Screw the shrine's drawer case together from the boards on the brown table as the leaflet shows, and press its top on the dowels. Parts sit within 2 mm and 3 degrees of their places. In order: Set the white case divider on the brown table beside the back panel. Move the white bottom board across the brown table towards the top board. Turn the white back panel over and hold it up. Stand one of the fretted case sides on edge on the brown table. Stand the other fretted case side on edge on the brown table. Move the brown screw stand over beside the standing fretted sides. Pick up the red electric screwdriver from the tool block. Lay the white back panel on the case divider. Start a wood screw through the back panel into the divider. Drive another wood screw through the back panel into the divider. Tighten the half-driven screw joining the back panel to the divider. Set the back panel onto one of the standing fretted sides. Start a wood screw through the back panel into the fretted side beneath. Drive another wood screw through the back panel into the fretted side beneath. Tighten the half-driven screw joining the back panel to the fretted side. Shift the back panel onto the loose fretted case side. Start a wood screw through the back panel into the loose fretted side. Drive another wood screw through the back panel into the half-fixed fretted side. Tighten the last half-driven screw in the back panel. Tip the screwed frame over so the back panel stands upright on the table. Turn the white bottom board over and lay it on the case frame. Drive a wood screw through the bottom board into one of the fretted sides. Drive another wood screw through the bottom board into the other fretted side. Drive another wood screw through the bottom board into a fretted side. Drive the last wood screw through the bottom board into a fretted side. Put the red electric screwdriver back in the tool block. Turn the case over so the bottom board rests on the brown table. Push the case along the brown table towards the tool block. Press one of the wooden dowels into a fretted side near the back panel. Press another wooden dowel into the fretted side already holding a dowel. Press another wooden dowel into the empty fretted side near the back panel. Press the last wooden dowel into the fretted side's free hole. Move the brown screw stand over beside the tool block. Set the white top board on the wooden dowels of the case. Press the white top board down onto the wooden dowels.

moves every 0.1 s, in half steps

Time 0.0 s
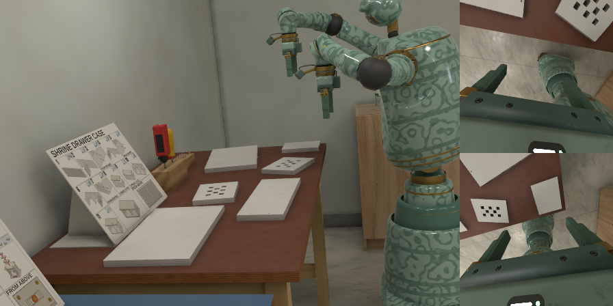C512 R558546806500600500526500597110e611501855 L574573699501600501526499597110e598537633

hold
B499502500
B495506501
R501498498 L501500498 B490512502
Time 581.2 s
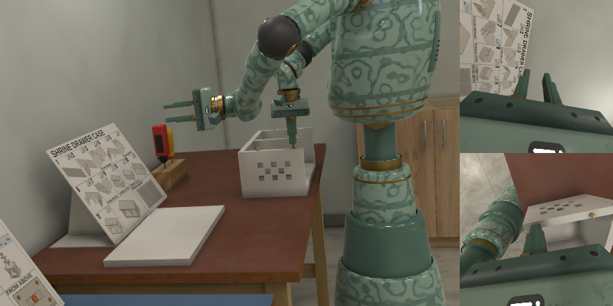C512 R540584654500600500402500520000e557523724 L451548621400502506498400500026e528505563

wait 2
R499522502
hold
R499524502
hold
R499526502
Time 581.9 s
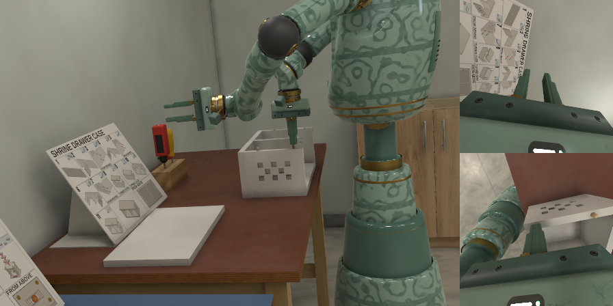C512 R540585654500600500402500520000e557523724 L451548621400502506499400500026e528505563

R499528502
R499528502
R499528502
hold
R499528502
hold
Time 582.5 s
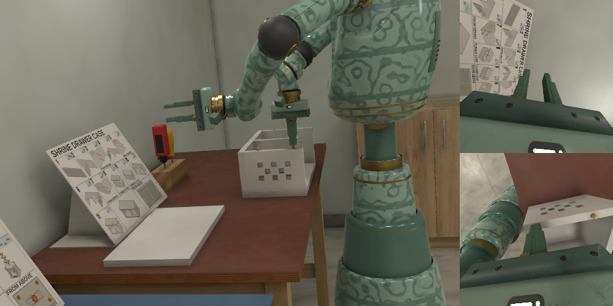C512 R540585654500600500402500520000e557524724 L451548621400502506498400500026e528505563

hold
R500528503
R500530503
hold
R500530503
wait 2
R500516503
R501502508
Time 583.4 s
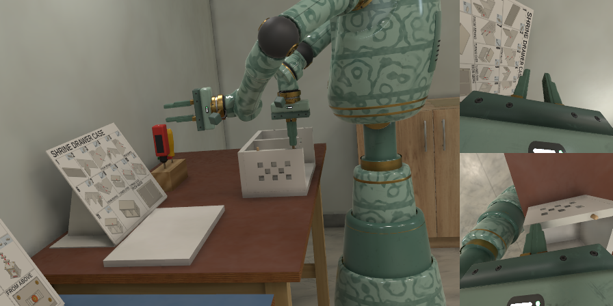C512 R540585654500600500402500520000e557524724 L451548621400502506498400500026e528505563

R501482524
R502464547
R504466579
R507484609
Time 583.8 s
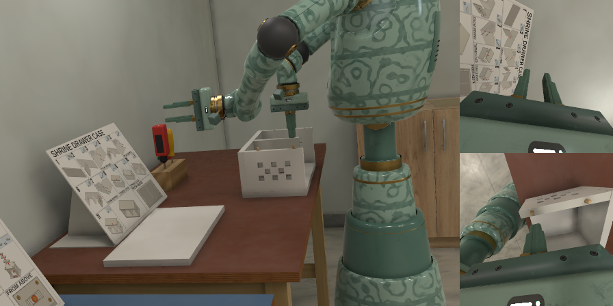C512 R540580663500600500402500520000e555521734 L451548621400502506498400500026e528505563

R506496626e523498622
R507498631501500498519e536498622
R508500636
R508500636
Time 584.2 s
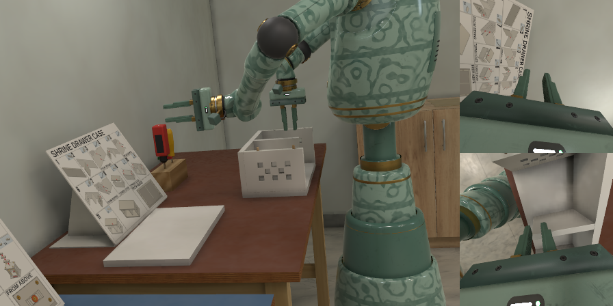C512 R541580690500600500402500520019e562520760 L451548621400502506498400500026e528505563

R507500634
R507500634
R508500633
R508500633e584478584
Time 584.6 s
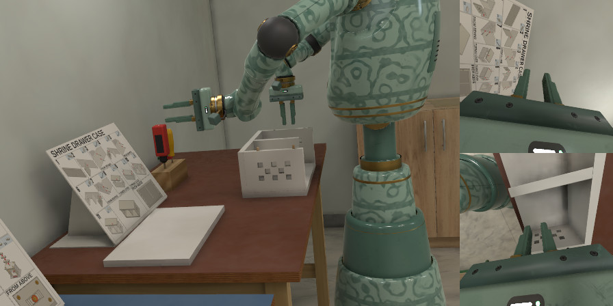C512 R543580718500600500402500520019e577515782 L451548621400502506498400500026e528505563

R508500633
R508500633
R507500631
R508502630
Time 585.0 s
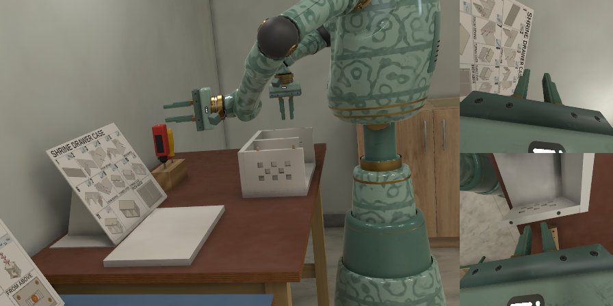C512 R544580746500600500402500520019e595509796 L451548621400502506498400500026e528505563

R509514623
R506532610
R506564589
R504590569
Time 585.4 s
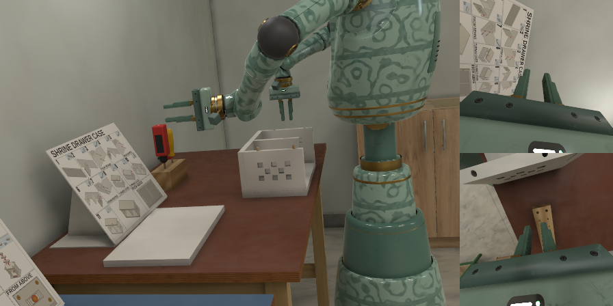C512 R545587770500600500402500520019e606507801 L451548621400502506498400500026e528505563

R504600548
R504592532
R504566514
R502540501
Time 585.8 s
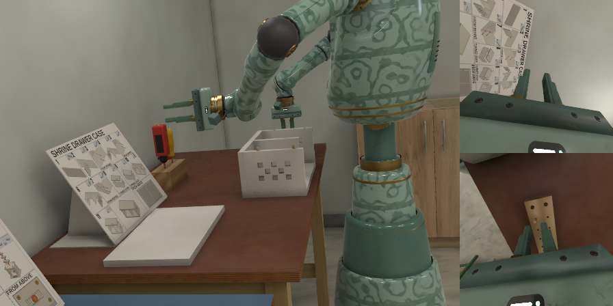C512 R546605778500600500402500520019e605514797 L451548621400502506498400500026e528505563

R500518497
R500506497500500500500
hold
hold
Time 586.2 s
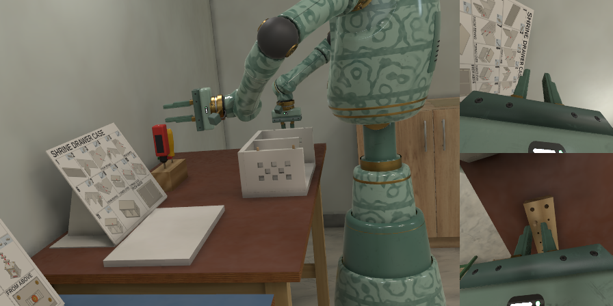C512 R546608777500600500402500520019e605515796 L451548621400502506498400500026e528505563

R502506501
R503514500
R503520500
R504524501
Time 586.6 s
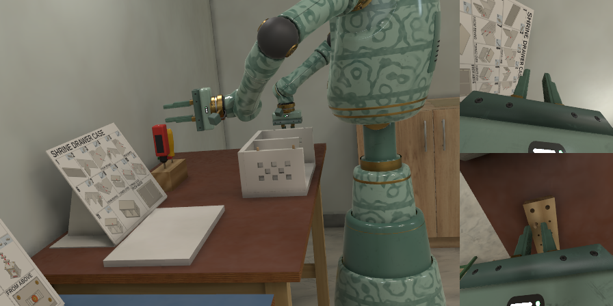C512 R546611778500600500402500520019e605516796 L451548621400502506498400500026e528505563

R503522500
R500516500
R500508500
hold
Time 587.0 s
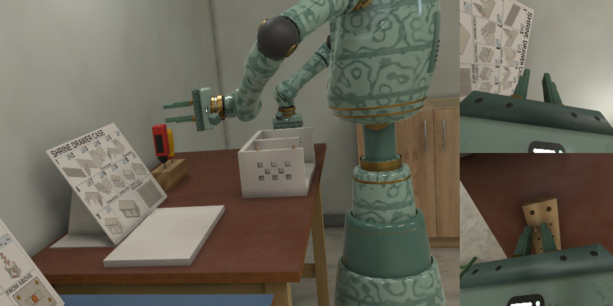C512 R546614778500600500402500520019e604518794 L451548621400502506498400500026e528505563

hold
R500498500500500500481
hold
hold
hold
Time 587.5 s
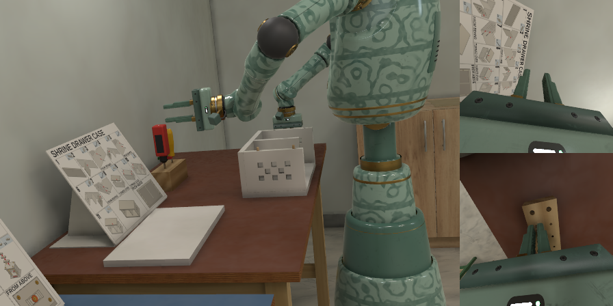C512 R546614778500600500402500520006e604518794 L451548621400502506498400500026e528505563

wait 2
R501490498
R500476497
R495454488
R486438473
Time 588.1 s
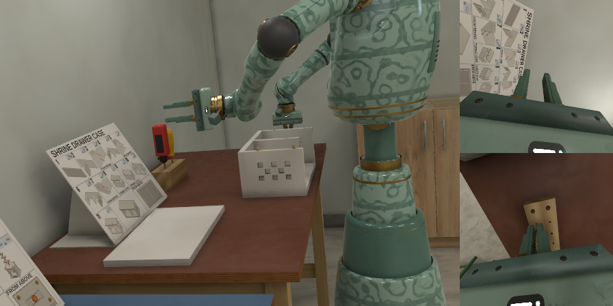C512 R546611777500600500402500520006e605516796 L451548621400502506498400500026e528505563

R476432451
R468430433
R464430425
R462430421
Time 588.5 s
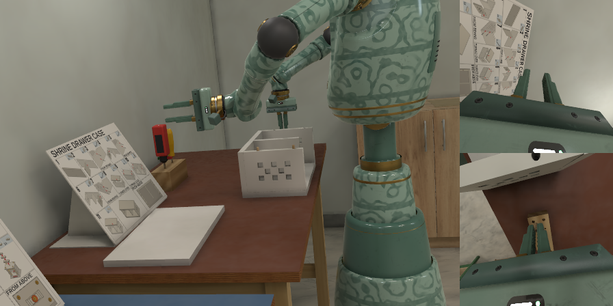C512 R540594764500600500402500520006e600513796 L451548621400502506498400500026e528505563

R462432421
R464434422500500500500
R468448433
R474466447
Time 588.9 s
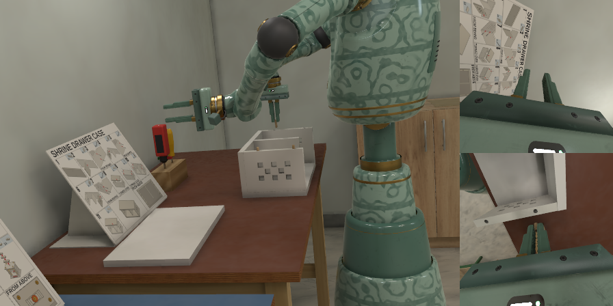C512 R532581748500600500402500520006e588511792 L451548621400502506498400500026e528505563

R486488467
R495502485
R498506496
hold
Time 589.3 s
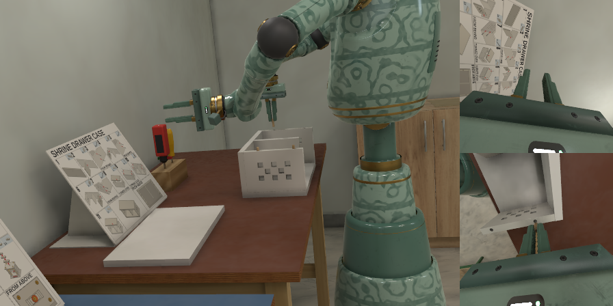C512 R530580744500600500402500520006e584511790 L451548621400502506498400500026e528505563

hold
hold
R503506500
R504512498
R504514498
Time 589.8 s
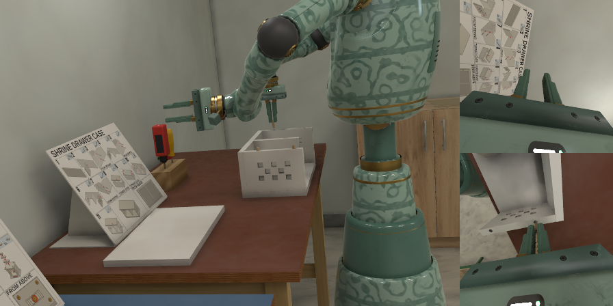C512 R530581744500600500402500520006e585512790 L451548621400502506498400500026e528505563

R503512500
R501512498
R500512500
R502512501
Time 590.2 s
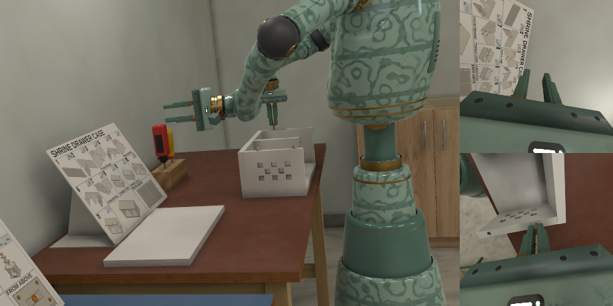C512 R531584744500600500402500520006e585513789 L451548621400502506498400500026e528505563

R500512500
R500514500
R500512500
R500512500
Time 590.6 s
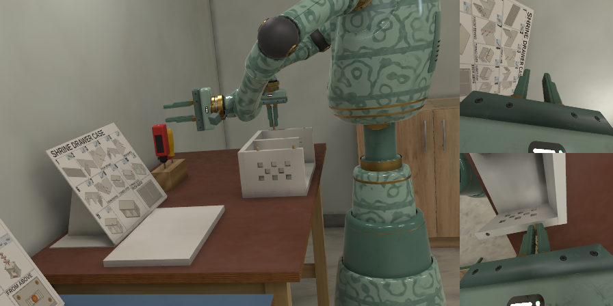C512 R531585744500600500402500520006e585514789 L451548621400502506498400500026e528505563

hold
hold
R501504498500500500510
R501500498500500500509
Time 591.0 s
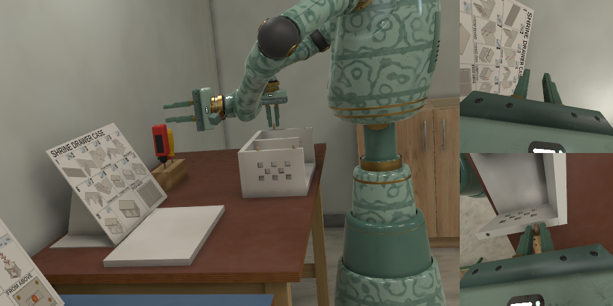C512 R531585744500600500402500520016e585514789 L451549621400502506498400500026e528505563

R501498498
R503492500
R503484500
R500476500
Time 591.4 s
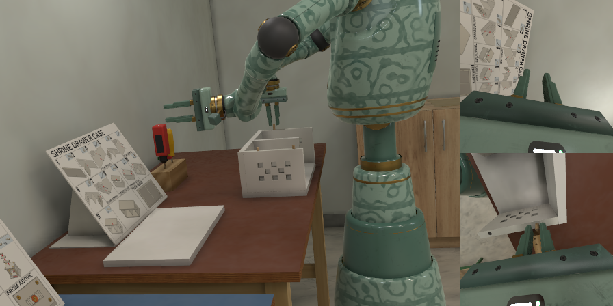C512 R531583743500600500402500520015e585513789 L451548621400502506498400500026e528505563

R500482500
hold
hold
R500500500500500500485
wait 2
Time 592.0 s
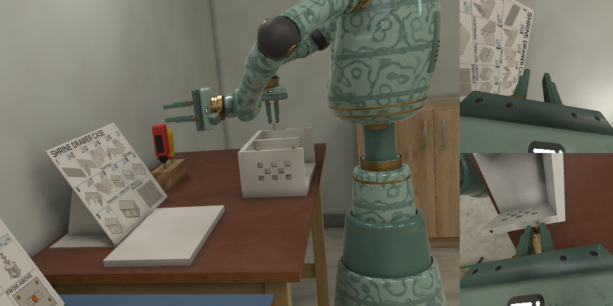C512 R531581743500600500402500520015e585512790 L451548621400502506498400500026e528505563

hold
hold
hold
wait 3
R500504500
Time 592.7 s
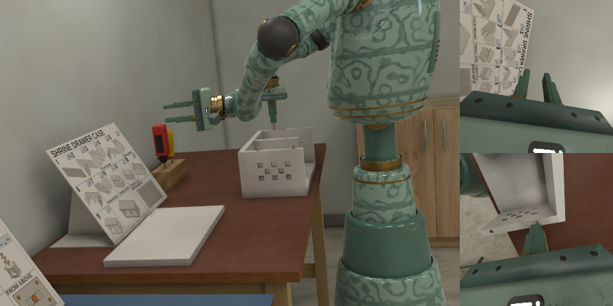C512 R531582743500600500402500520000e585512790 L451548621400502506498400500026e528505563

R500510500
R501512498
R503512500
R503518503
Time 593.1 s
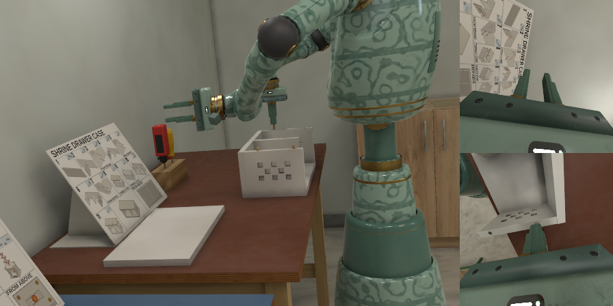C512 R531583743499600500402499520000e585513789 L451548621400502506498400500026e528505563

R503522503
R503526503
R503528503
hold
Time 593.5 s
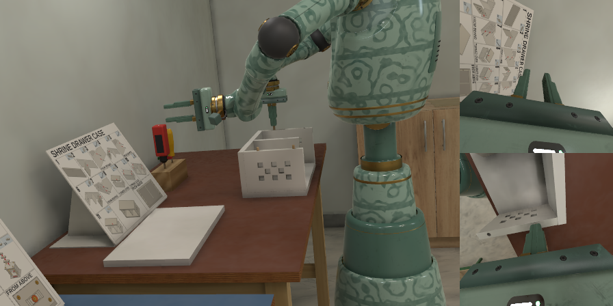C512 R531584743499600500402499520000e585514789 L451548621400502506498400500026e528505563

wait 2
R503524503
R503526503
R503526503
R503528503
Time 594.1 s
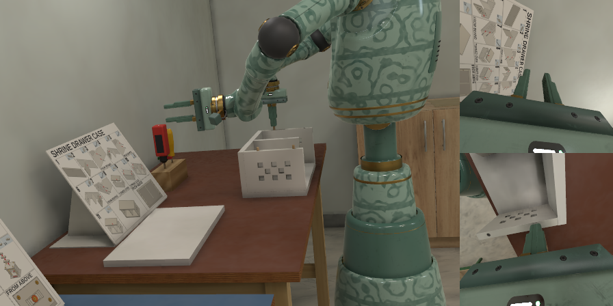C512 R531584743499600500402499520000e585514789 L451548621400502506498400500026e528505563

hold
R503528503
R503530503
hold
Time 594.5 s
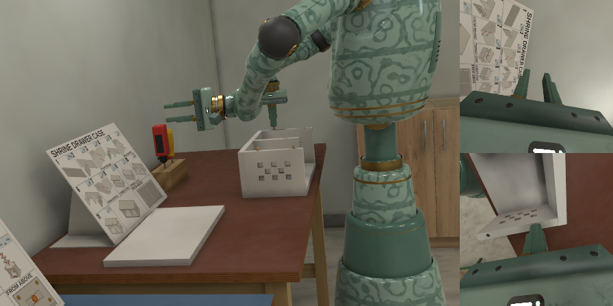C512 R531585743499600500402499520000e585514789 L451548621400501506499400500026e528505563

R503530503
R503532503
R504534501
hold
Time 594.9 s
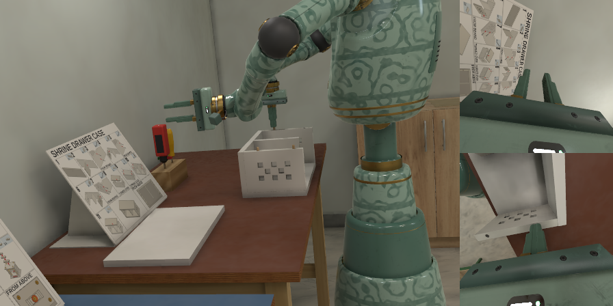C512 R530585743499600501402499520000e585514789 L451548621400501506499400500026e528505563

hold
hold
R506532502
R506534502
hold
R504534501
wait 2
R504522501
R507508504
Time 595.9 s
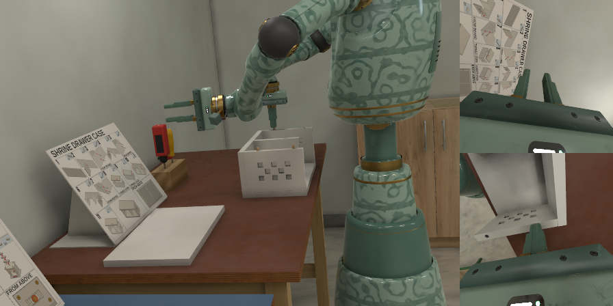C512 R530585743499600501402499520000e585515789 L451548621400502506498400500026e528505563

R510490516
R516478534
R524486565
R532508592500500500519
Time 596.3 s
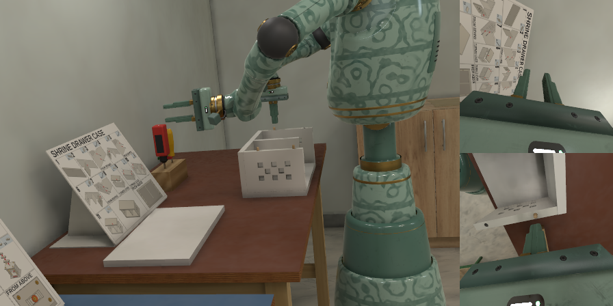C512 R532583748500600500402500520000e590511793 L451548621400502506498400500026e528505563

R536526609
R536534615
R539536617
R539534617500500500500
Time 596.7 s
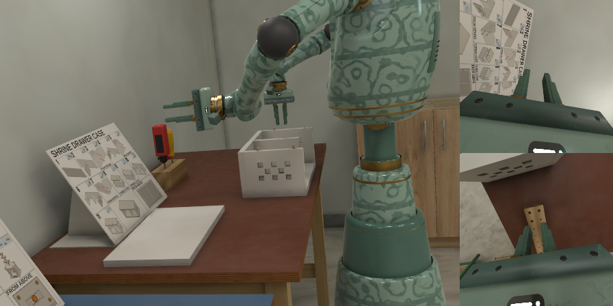C512 R541590775500600500402500520019e604509799 L451548621400502506498400500026e528505563

R538534616
R538536616500500500500
R539536615
R537536610
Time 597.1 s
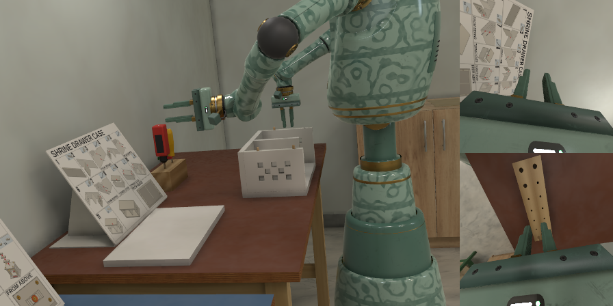C512 R549597799500600500402500520019e612507801 L451548621400502506498400500026e528505563

R531540590
R522544563
R511538533
R504528511
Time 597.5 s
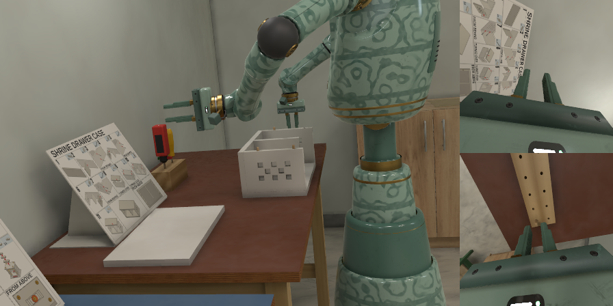C512 R554606814500600500402500520019e612510800 L451548621400502506498400500026e528505563

R500514500
hold
hold
hold
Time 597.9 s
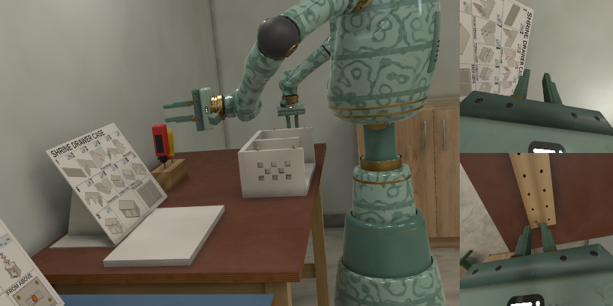C512 R554608814500600500402500520019e612511799 L451548621400502506498400500026e528505563

R500500500
R500504500e493496499
R502510501
R503518503
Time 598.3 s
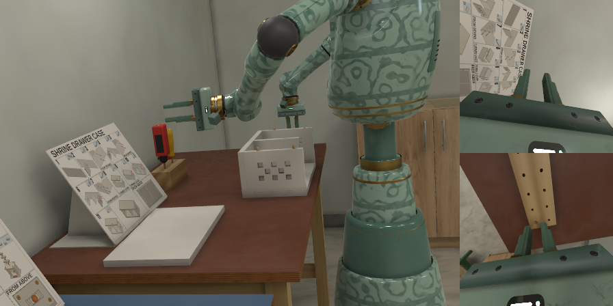C512 R553609814500600500402500520019e611511799 L451548621400502506498400500026e528505563

R504526501
R503524503
R501520498
R501512498
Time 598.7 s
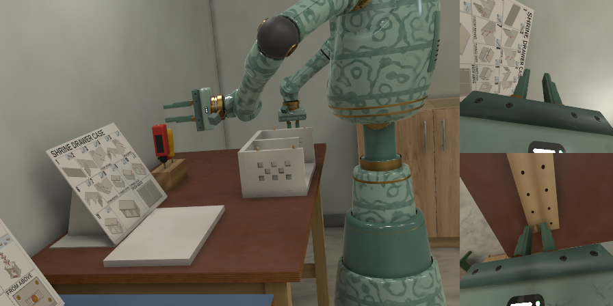C512 R554614814500600500402500520019e609514797 L451548621400502506498400500026e528505563

R500504500
hold
hold
R500500500500500500481
hold
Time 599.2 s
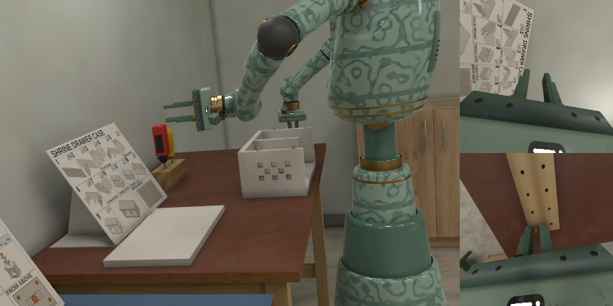C512 R554614815500600500402500520014e609515797 L451548621400502506498400500026e528505563

hold
hold
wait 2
R501486498
R501470498
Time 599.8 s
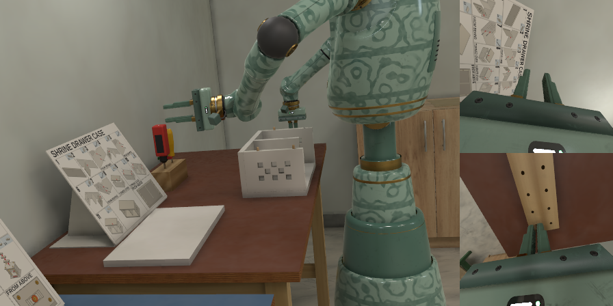C512 R554612814500600500402500520006e609514798 L451548621400502506498400500026e528505563

R501444490
R500420479
R501400464
R502392454
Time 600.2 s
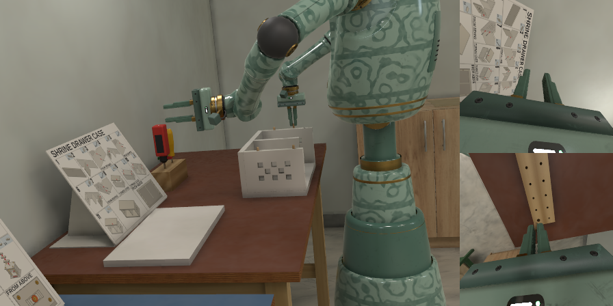C512 R554595809499600501402499520006e616505802 L451548621400502506498400500026e528505563

R503394444
R502404436
R503432416
R503462398
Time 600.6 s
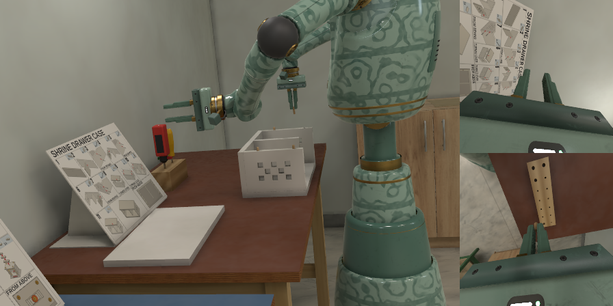C512 R555578794500600501402499520006e622496805 L451548621400502506498400500026e528505563

R503486385
R503496376
R504500372
R505500373e449530489
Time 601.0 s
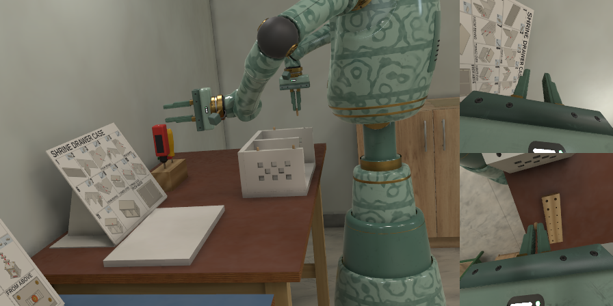C512 R556577768500600501402500520006e617500804 L451548621400502506498400500026e528505563

R504500375
R504502378
R504506390
R504512409
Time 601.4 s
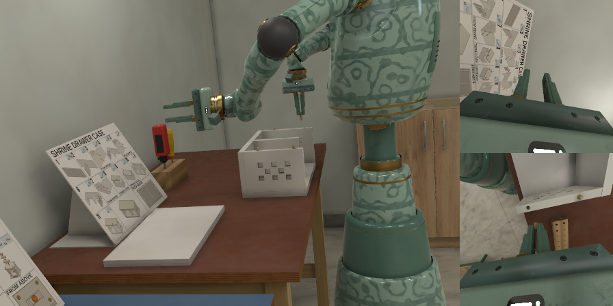C512 R557578744500600500402500520006e603508799 L451548621400502506498400500026e528505563

R504516443
R502516473
R502512491
R501504498
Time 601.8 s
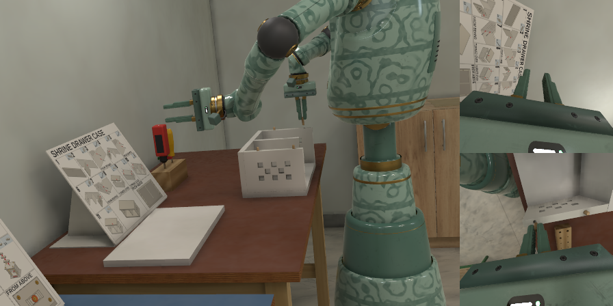C512 R557580738500600500402500520006e599513796 L451548621400502506498400500026e528505563

R500500500
hold
hold
R503504500
R506508500
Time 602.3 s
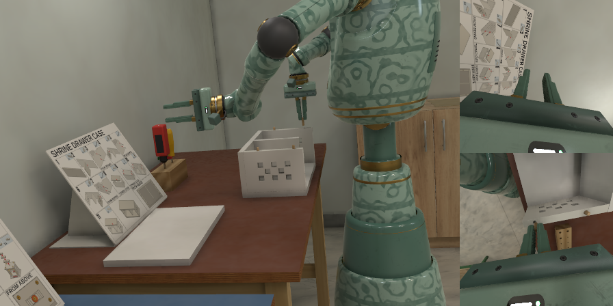C512 R557581738500600500402500520006e599513796 L451548621400502506498400500026e528505563

R506512500
R503512500
R500510500
R500510500
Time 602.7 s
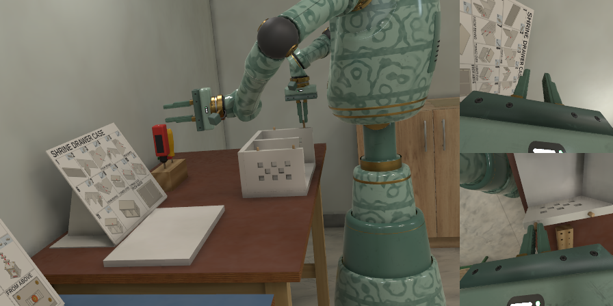C512 R557583738500600500402500520006e599514795 L451548621400502506498400500026e528505563

R501510498
R500510500
R500512500
R500512500
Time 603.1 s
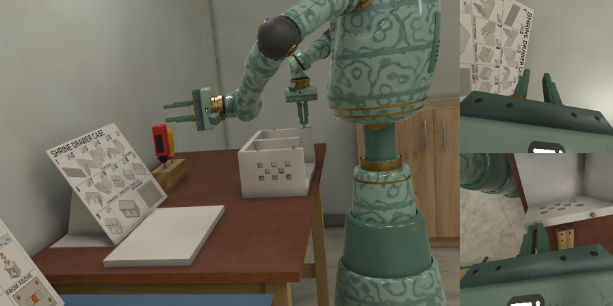C512 R558585738500600500402500520006e600515795 L451548621400502506498400500026e528505563

hold
hold
hold
R500504500500500500510
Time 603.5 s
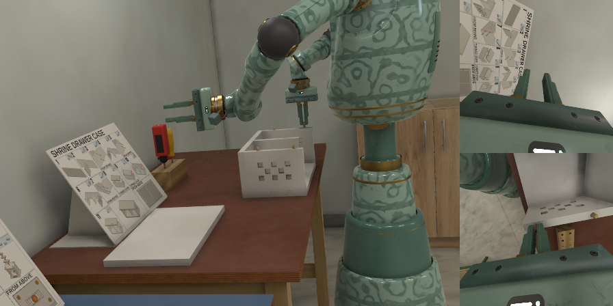C512 R558585738500600500402500520006e600515795 L451548621400502506498400500026e528505563

R500502500500500500509
hold
R503496500
R503480500
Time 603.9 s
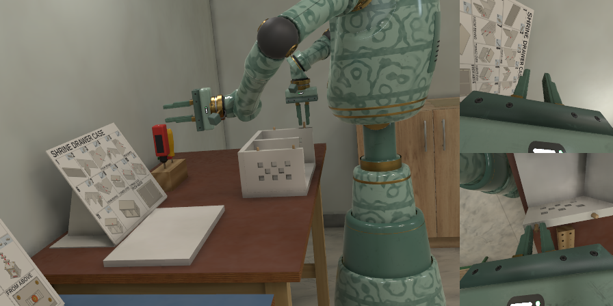C512 R558585738500600500402500520015e600515795 L451548621400502506498400500026e528505563

R500466500
R500474500
R500490500
hold
R500500500500500500485
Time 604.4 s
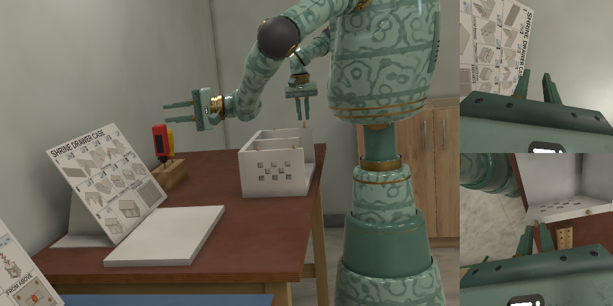C512 R558581738500600500402500520015e599513796 L451548621400502506498400500026e528505563

hold
hold
hold
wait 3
R500504500
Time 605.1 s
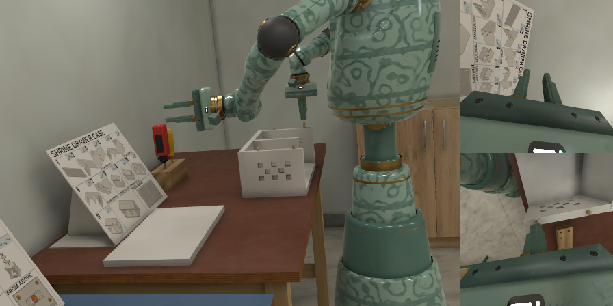C512 R558581738500600500402500520000e599513796 L451548621400502506498400500026e528505563

R500510500
R500514500
R500514500
R503514500
